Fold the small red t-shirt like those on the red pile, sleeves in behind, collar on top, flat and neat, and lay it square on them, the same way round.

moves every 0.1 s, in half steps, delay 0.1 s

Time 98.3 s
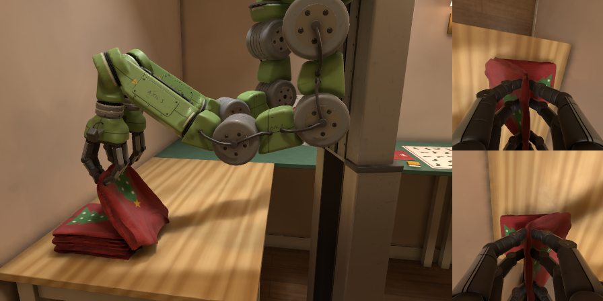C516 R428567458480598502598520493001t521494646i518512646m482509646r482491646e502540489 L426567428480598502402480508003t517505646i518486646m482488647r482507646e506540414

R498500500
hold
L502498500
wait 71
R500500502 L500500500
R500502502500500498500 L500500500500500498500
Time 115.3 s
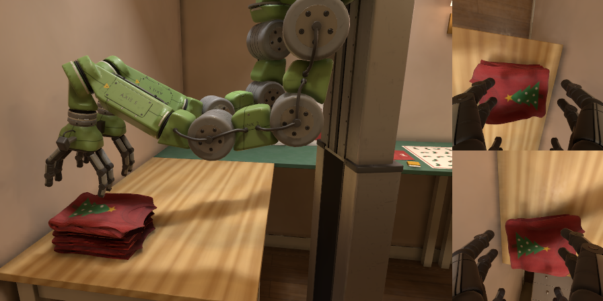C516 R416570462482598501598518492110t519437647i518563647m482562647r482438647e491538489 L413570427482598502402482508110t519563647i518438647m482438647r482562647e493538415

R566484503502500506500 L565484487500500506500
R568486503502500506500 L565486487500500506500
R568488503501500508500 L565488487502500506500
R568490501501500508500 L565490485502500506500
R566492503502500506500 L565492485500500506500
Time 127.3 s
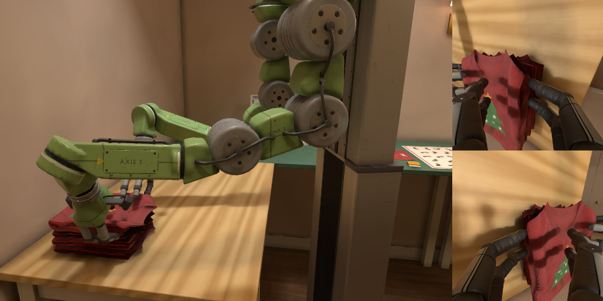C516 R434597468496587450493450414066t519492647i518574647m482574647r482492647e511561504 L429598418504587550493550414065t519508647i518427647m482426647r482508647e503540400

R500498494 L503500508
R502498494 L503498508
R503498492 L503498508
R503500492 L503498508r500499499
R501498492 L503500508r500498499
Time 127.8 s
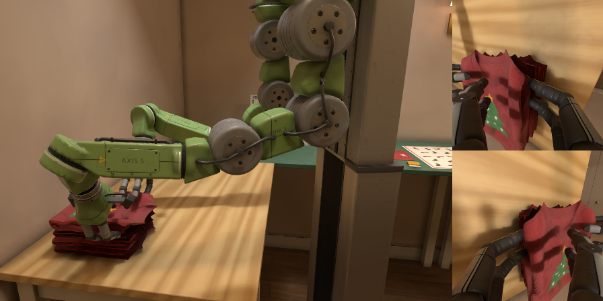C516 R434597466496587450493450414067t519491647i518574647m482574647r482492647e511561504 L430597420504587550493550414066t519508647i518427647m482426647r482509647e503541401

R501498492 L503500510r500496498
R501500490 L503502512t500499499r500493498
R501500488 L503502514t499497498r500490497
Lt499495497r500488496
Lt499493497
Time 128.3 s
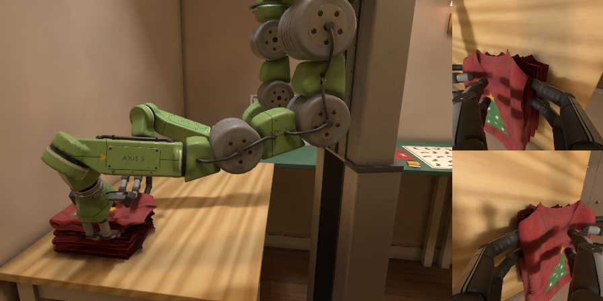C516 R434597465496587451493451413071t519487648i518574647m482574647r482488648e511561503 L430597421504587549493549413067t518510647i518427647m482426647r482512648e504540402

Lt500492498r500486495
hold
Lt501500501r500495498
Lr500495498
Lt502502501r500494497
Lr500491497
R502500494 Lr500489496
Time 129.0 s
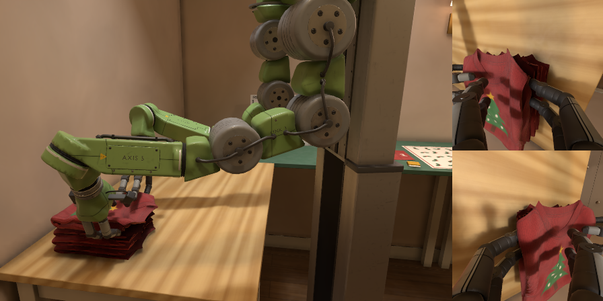C516 R434597465496587451493451413072t519486648i518574647m482574647r482488648e510561503 L429597421504587549493549413066t519509647i518427647m482426647r482511647e503540402

Lt500499500r500488496
hold
Lt498497499r500505502
Lt497495498
Lt496495497
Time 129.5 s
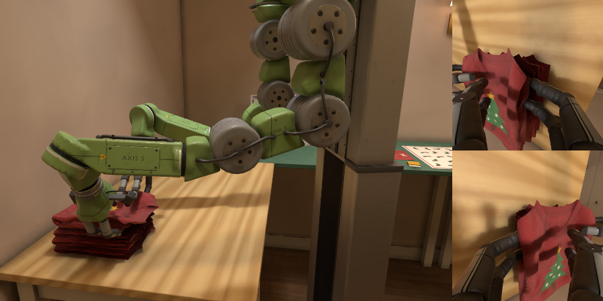C516 R434597464496587451493450413067t519491647i518574647m482574647r482490647e511561503 L430597422504587549493549413067t519509647i518427647m482426647r482500644e503540402

Lt497495497
Lt499497498
Lt502499500r500502501
Rt500499501 Lt503503502r500503501
Rr500499501
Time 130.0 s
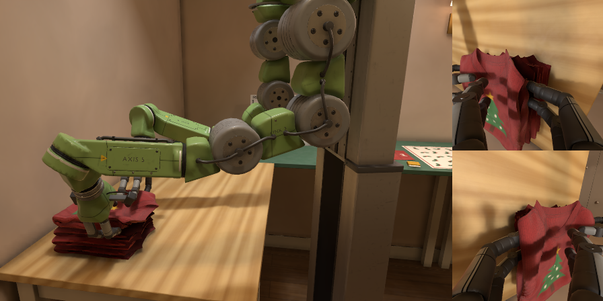C516 R434597464496587450493450414065t519493646i518574647m482574647r482493646e511561503 L430597422504587550493550414062t517505645i518427647m482426647r482507646e504541402

Rr500498501 Lr500504501
Rr500499501 Lt500503501
Rr500499500 Lt500504502r500504501
Lt500506503
Lt500506503r500503502
R502502504 L502502494t500507503r500501502
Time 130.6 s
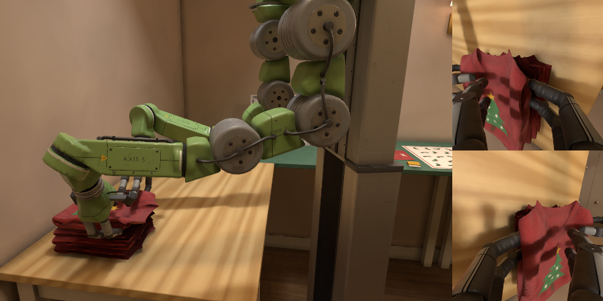C516 R434597464496587450493450414064t519494646i518574647m482574647r482492647e511561503 L430597422504587550493550414065t518508647i518427647m482426647r482510647e504541402

R501502508t500498501 L501502490r500499501
R501500510r500501500 L501502490
R503500510 L501502490t500500499r500498498
R503500510 L501500490r500499498
R503500510 L501498490r500500499
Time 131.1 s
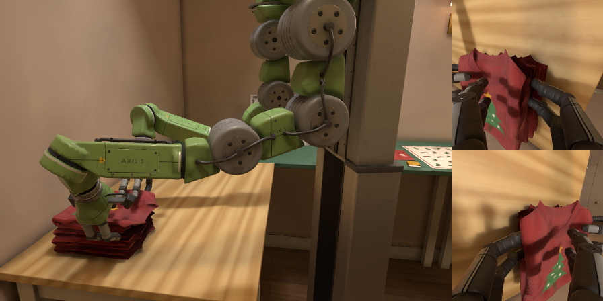C516 R434597466496587450493450414063t519495645i518574647m482574647r482492647e511561504 L430598420504586550493550414069t518511648i518427647m482426647r482508647e503541401

R503500510 L501498490
R503498512 L501498490
R503498514 L501496488
R501498514 L501496486
R501498514 L501498486
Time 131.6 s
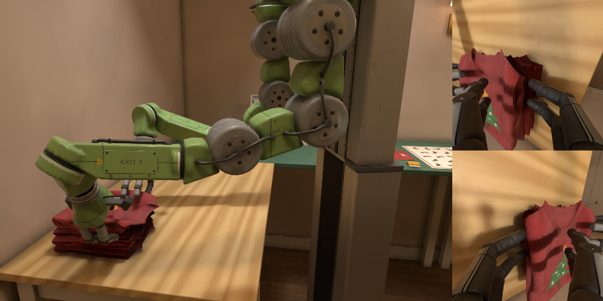C516 R434597469496587450493450414066t519492647i518574647m482574647r482492647e512561504 L429597417504586550493550414066t518508646i518427647m482426647r482507646e503540400

R503498516 L501498484
R505496516 L499496484
R503494516 L499494486
R503494514 L501494488
R503492510 L501492488
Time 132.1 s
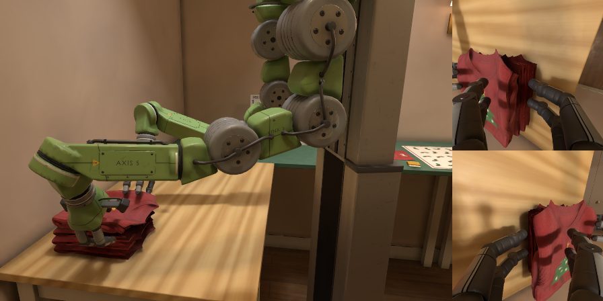C516 R434597473496587450493450414066t519492647i518574647m482574647r482492647e512561505 L429597413504586550493550414066t518508646i518427647m482426647r482507646e502540399

R501492508 L503490492
R502492506 L502492496
L502496498
hold
hold
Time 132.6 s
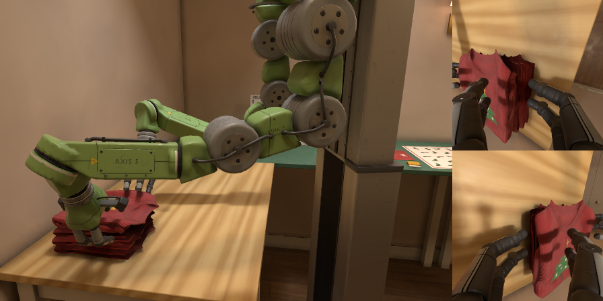C516 R435595475496587450493450414066t519492647i518574647m482574647r482492647e512561506 L429595411504587550493550414066t518508646i518427647m482426647r482507646e502539398

R502498500 L502498500
R502496500 L502496500
R502492500 L502492500
R504488500 L504488500
R508486499 L508484501
R512484499 L512482501
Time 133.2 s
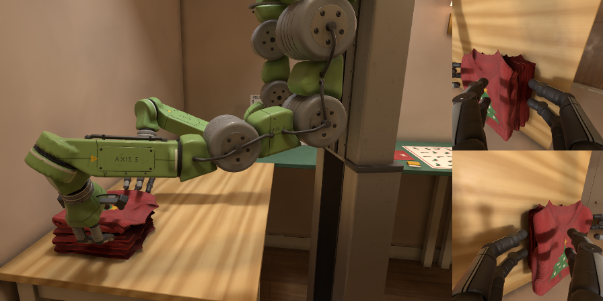C516 R435593475496587450493450414066t519492647i518574647m482574647r482492647e511560506 L429594411504587550493550414066t518508646i518427647m482426647r482507646e502538398

R516480497 L516480501
R520478495502500502500 L520480501498500502500
R524478496504500502500 L526478502496500504500
R528478494506500504500 L532478502496500504500
R533478492508502505500 L534478502494498506500
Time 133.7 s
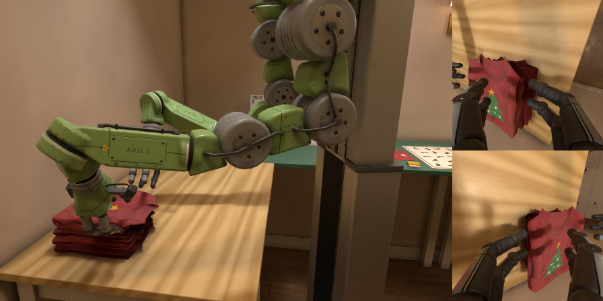C516 R440588474494588453494452412066t519492647i518574647m482574647r482492647e516560505 L435588411502588548492548412066t518508646i518427647m482426647r482507646e509537400

R537478493510502505500 L536478503491498507500
R539478491510502507500 L540478503491498509500
R541480491511502509500 L542480503491498509500e553514514
R543482489513502509500 L544482503489498509500
R545486489515502509500 L546484503487498511500
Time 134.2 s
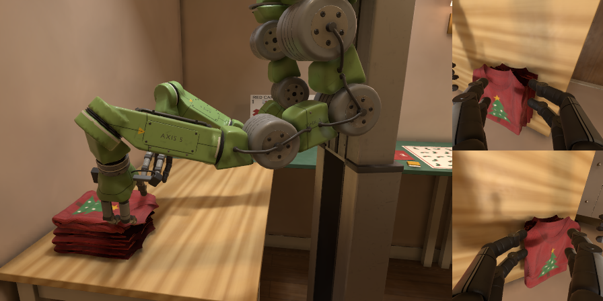C516 R450583472487592462495461408066t519492647i518574647m482574647r482492647e527560505 L445583412493592539491539408066t518508646i518427647m482426647r482507646e524539403

R545486489515502509500 L548488503485498513500
R547490489515504509500 L548492505485498513500
R547494489517504511500 L548494505487496513500
R545498489517502511500 L548496503487496513500
R543498489517502511500 L546498503485498513500
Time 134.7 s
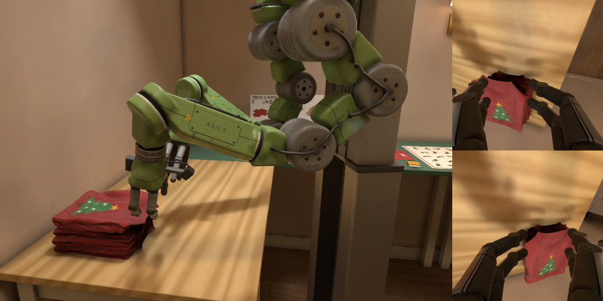C516 R462580469476594477495476403066t519492647i518574647m482574647r482492647e539560508 L457581412480594526490525404066t518508646i518427647m482426647r482507646e543542408

R543500489515504509500 L544500503485498513500
R543500489515504509500 L544500503485498513500
R541500491515502511500 L542500503487496511500
R537498491515502511500 L538500503487496511500
R533500492513502509500 L536500503489498511500
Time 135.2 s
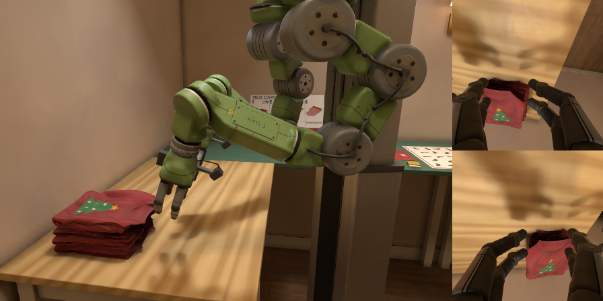C516 R473580467466594492494490401066t519492647i518574647m482574647r482492647e544560516 L468580413468594513491510401066t518508646i518427647m482426647r482507646e562544408

R531502492512502507500 L532502502489498509500
R527502492510502505500 L528502502491498507500
R523500494510502505500 L522500502491498507500
R516498495508502505500 L518500501494498506500
R512500497 L512500503496500504500
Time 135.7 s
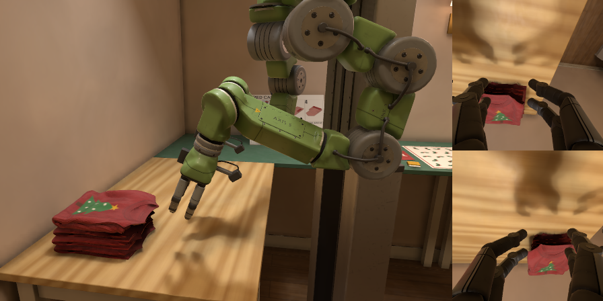C516 R479580466461592501492498400066t519492647i518574647m482574647r482492647e544558520 L475580413461592505492502400066t518508646i518427647m482426647r482507646e572545406

R508502499504500502500 L508500501498500502500
Le486556497
R500500500500500500500 Le482554499
Le480554499
Le482554499
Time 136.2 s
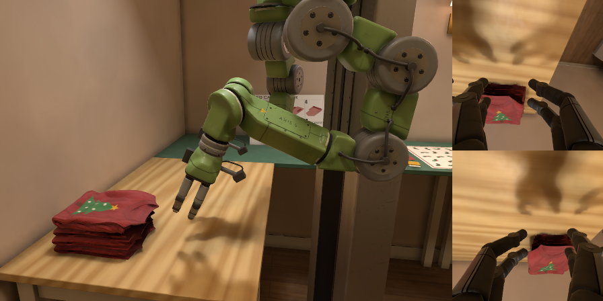C516 R480580465459591503492500400066t519492647i518574647m482574647r482492647e543558521 L476580413460591504492500400066t518508646i518427647m482426647r482507646e574546404

hold
hold
L498500502t500513501i500523503m500524503r500517501e494510498
L494500506t500526501i500534500m500535500r500532501e486514497
L487500507498500498500t500532500i500526499m500526499r500535500e476514496
L483500511498500496500t500527499i500510497m500509497r500526499e466514498
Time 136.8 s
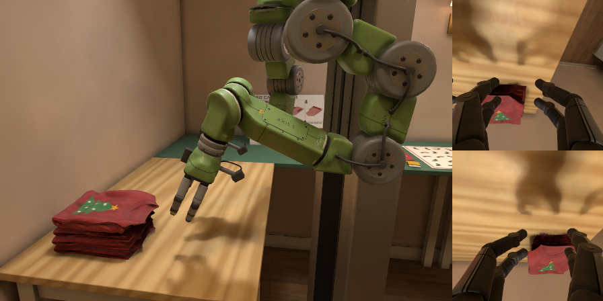C516 R480580465459591503492500400066t519492647i518574647m482574647r482492647e543558521 L475581414460592503492500400060t518531648i518455648m482455648r482532648e572548404

Re500498500 L475498516500500494500t500515499i500499499r500514499e454520499
L469498520500500494500
Re500496500 L462500523499500492500m500499500e436514504
L458500525499500490500e429508507
L452500529501500490500e425502511
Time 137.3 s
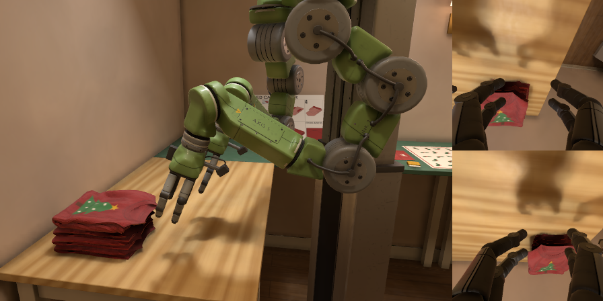C516 R480580465459591503492500400066t519492647i518574647m482574647r482492647e543558521 L467581419466594502492500400076t518546647i518454647m482454646r482546647e560552404

L448500532501500490500e425494515
Re502498502 L447500534499500490500e423486517
L448500532499500490500
L448502532499500490500
R502500500 L448502532499500490500
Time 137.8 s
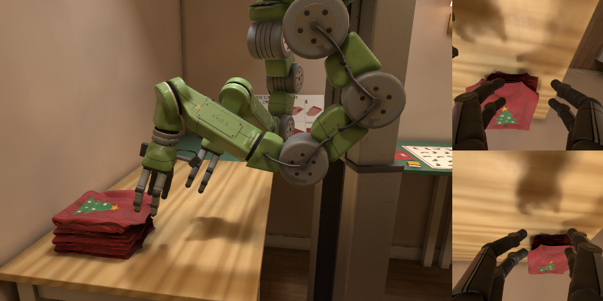C516 R480580465459591503492500400066t519492647i518574647m482574647r482492647e543557521 L453581427476597502492500400076t518546647i518454647m482454647r482546647e539550408

L448504532501500490500
L448504532501500490500
L448506532499500490500
L448506532499502490500
L448508532501500490500
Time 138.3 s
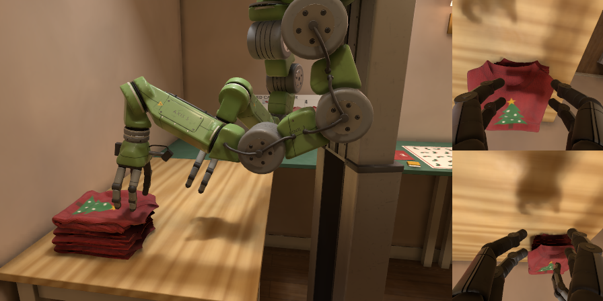C516 R480580465459591503492500400066t519492647i518574647m482574647r482492647e543557521 L438583436486599500492499400076t518546647i518454647m482454647r482546647e519545414

L450510533501500490500
L452512531501500490500
L456510527501500492500
L462510523498500494500
L469510520498500496500
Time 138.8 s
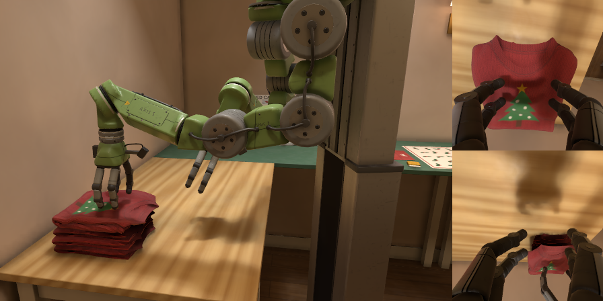C516 R480580465459591503492500400066t519492647i518574647m482574647r482492647e543557521 L425586444497600500492500400076t518546647i518454647m482454647r482546647e501539420

L477508514500500496500
L483506511
L487502507
L494502504500500500500
L500510502
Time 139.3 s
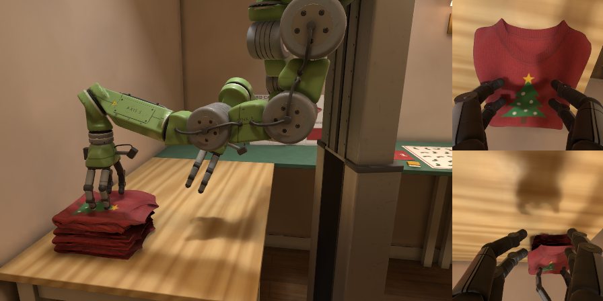C516 R480580465459591503492500400066t519492647i518574647m482574647r482492647e543557521 L419588447500600500492500400076t518546647i518454647m482454647r482546647e492535423

L500516500
L502518500
L502518498
L502516498
L502512498
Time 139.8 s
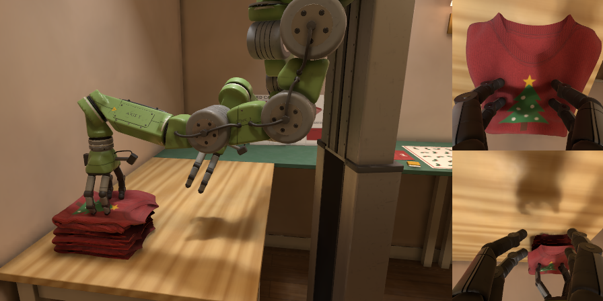C516 R480580465459591503492500400066t519492647i518574647m482574647r482492647e543557521 L419592447500600500492500400076t518546647i518454647m482454647r482546647e492537423

L502510500
L502508500
L502508500
L502506500
L502506498
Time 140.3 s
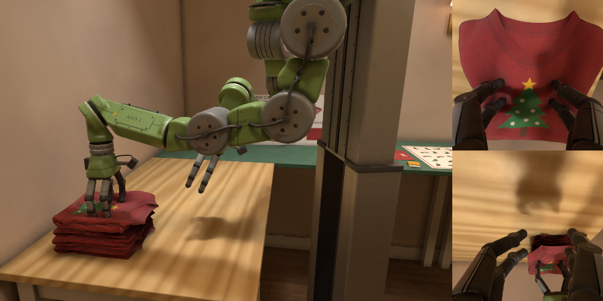C516 R480580465459591503492500400066t519492647i518574647m482574647r482492647e543557521 L419595448500600500492500400076t518546647i518454647m482454647r482546647e492538423

L502506498
hold
hold
Li500501500
hold
Lt500501500
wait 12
Lt500500501
hold
hold
Lm500499501
hold
hold
Lt500500499i500501500
Lm500499500
hold
hold
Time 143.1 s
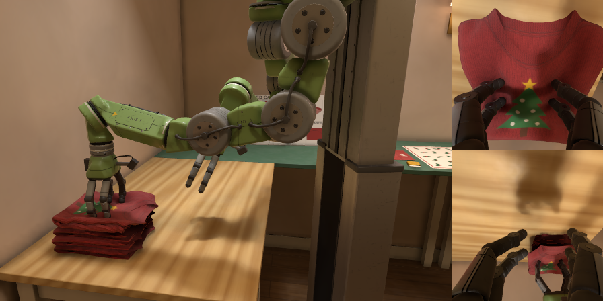C516 R480580465459591503492500400066t519492647i518574647m482574647r482492647e543557521 L419595448500600500492500400076t518546646i518454647m482454647r482546647e492538423

hold
hold
Lr500499500
hold
Lm500499499
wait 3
L502504496
hold
L500504494
L501504492500498500500m500500501
L501504490
L501504490498496500500i500502500r500501500
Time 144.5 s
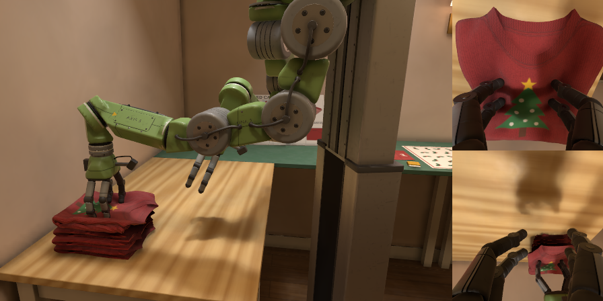C516 R480580466459591503492500400066t519492647i518574647m482574647r482492647e543557521 L419595447500600501493501400076t518546646i518453646m482453646r482545646e492538423

L499504488t500501501
L499504488m500502501
L501504488500498498500r500503500
L501504490m500504500
L501504490498498500500
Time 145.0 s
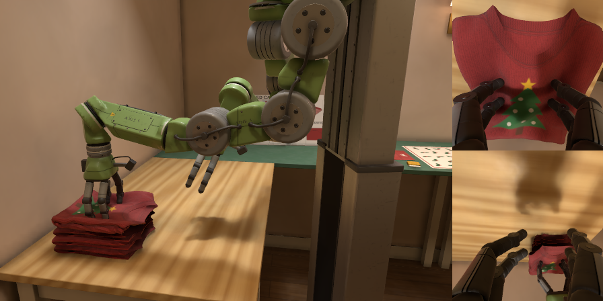C516 R480580466459591503492500400066t519492647i518574647m482574647r482492647e543557521 L418595445500600501495501400076t518545647i518453646m482451647r482544646e492538422

Lm500505500r500504501
Lt500502499
L502504494m500504500
Li500503501m500505500r500503500
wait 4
Lt500500501
hold
Lt500499500i500502500
Lr500503499
hold
Lm500502500
hold
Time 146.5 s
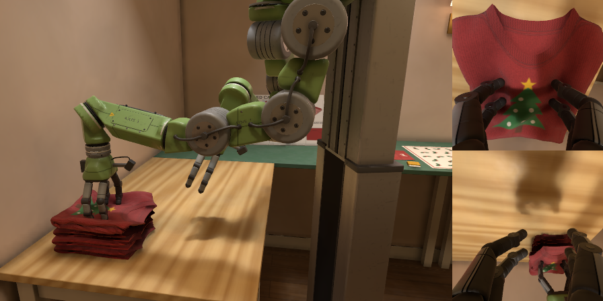C516 R480580466459591503492500400066t519492647i518574647m482574647r482492647e543557521 L418595445500600500495500400076t518546646i518454647m482455647r482547646e492538422

Li500502499
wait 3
Lr500501501
hold
Li500501501
Lt500500501
L504504498
L504504500m500502500r500501500
L506504502500502500500
L506504504
L506504506500502498500t500500499
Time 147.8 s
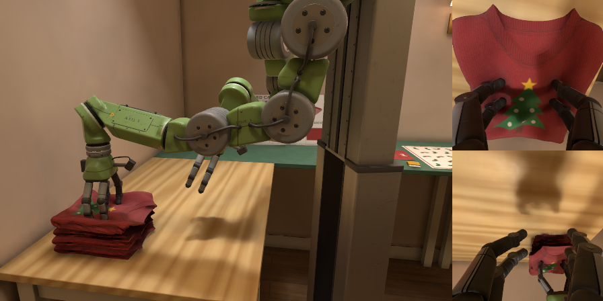C516 R480580465459591503492500400066t519492647i518574647m482574647r482492647e543557521 L418595445499600500495500400075t518546647i518455647m482455646r482548647e492538422

L508504507498504498500r500499500
L508504507i500499500m500499500r500498500
L506504506500502500500t500499500i500498500m500498500
L506504504i500497500m500497500r500497500
L506500502
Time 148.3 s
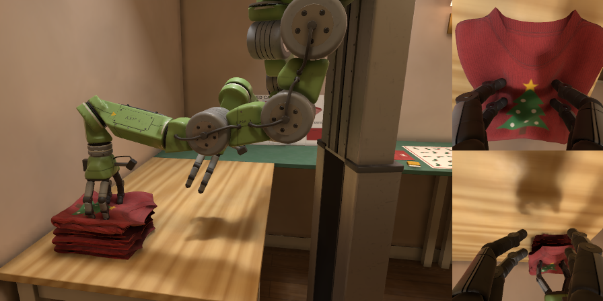C516 R480580465459591503492500400066t519492647i518574647m482574647r482492647e543557521 L419595446500600500493500400074t518547646i518457647m482457646r482548647e492538423

L504496502i500496500m500496501
L504490502i500496500m500496501r500498500
L502482502
L502476500m500498500r500499500
L502470498i500501500m500500499r500501500
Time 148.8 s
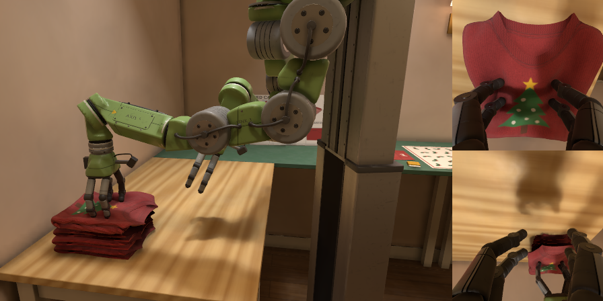C516 R480580465459591503492500400066t519492647i518574647m482574647r482492647e543557521 L419593447500600500493500400077t518546647i518453647m482453647r482545647e492537423

L502470498m500501499r500501500
L502474498
L502484500
hold
hold
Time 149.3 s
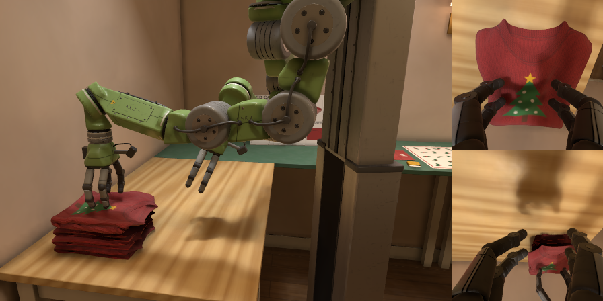C516 R480580465459591503492500400066t519492647i518574647m482574647r482492647e543557521 L419587447500600500493500400076t518546647i518454647m482454646r482546647e492534423

hold
L502496500500496500500t500505500i500496500m500496500r500505500
L502494504500490500500t500510500i500490500m500490500r500510500
L501492508500478500500t500515500i500485500m500485500r500515500e496502506
L501494514500470500500t500514500i500483500m500483500r500516500e495500508
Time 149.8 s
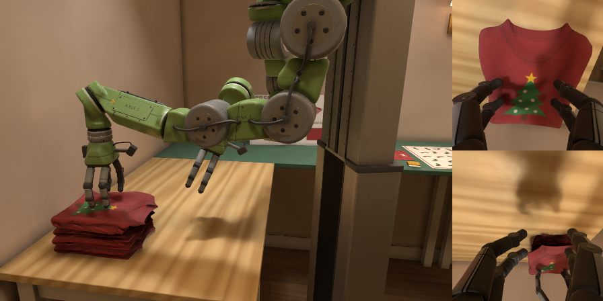C516 R480580465459591503492500400066t519492647i518574647m482574647r482492647e543557521 L419586448500600500498500400088t518552647i518448647m482448647r482552647e492534423

L501494518500464500500t500511500r500512500e495490510
L501494520500462500500t500508500
L500494524500462500500t500504500m500498500
L502496526500462500500t500501500
L502494530500462502500t500499500
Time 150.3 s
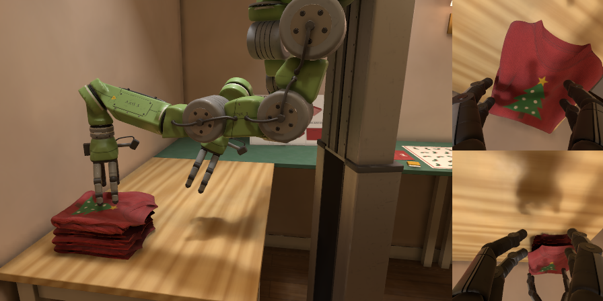C516 R480580465459591503492500400066t519492647i518574647m482574647r482492647e543557521 L419585454501600500532500405117t518567647i518434647m482434647r482566647e490531426

L502496532500462502500
L500496532500462500500
L500496534502462500500
L500496534502462500500
L502498534500464500500
